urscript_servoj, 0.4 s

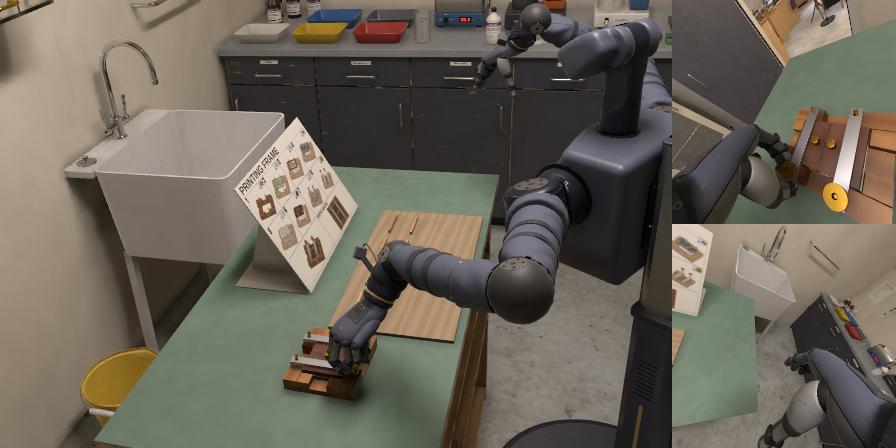R joints 96 53 -62 107 -106 97 -132, 538 -246 293, 0 0 -100, 100 0 0, 96, tips 15 -12 123, 21 106 124, 4 106 125, -13 107 122, -28 104 102. L joints 74 126 -92 137 47 -78 103, 226 566 56, 0 1 -100, -16 -99 -1, 24, tips 15 -26 124, 24 -66 125, 7 -65 125, -10 -41 66, -22 -39 60. Torso joints 656. Base. Camera -607 1228 966, 68 -54 -50, -65 -75 -8
servoj([1.6839, 0.9319, -1.0870, 1.8713, -1.8539, 1.6990, -2.2967]) # right
rq_move(0) # right
set_thumb([0.015, -0.012, 0.123]) # right
set_index([0.021, 0.106, 0.124]) # right
set_middle([0.004, 0.106, 0.125]) # right
set_ring([-0.013, 0.107, 0.122]) # right
set_little([-0.028, 0.104, 0.102]) # right
servoj([1.2918, 2.1948, -1.6102, 2.3899, 0.8170, -1.3596, 1.7938]) # left
rq_move(191) # left
set_thumb([0.015, -0.026, 0.124]) # left
set_index([0.024, -0.066, 0.125]) # left
set_middle([0.007, -0.065, 0.125]) # left
set_ring([-0.010, -0.041, 0.066]) # left
set_little([-0.022, -0.039, 0.060]) # left
set_torso([0.656])
set_base([0.000, 0.000, 0.0000])

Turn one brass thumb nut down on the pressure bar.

rq_move(247) # left
set_thumb([0.016, -0.040, 0.121]) # left
set_index([0.023, -0.058, 0.124]) # left
set_middle([0.006, -0.057, 0.123]) # left
set_ring([-0.010, -0.041, 0.063]) # left
set_little([-0.021, -0.039, 0.058]) # left
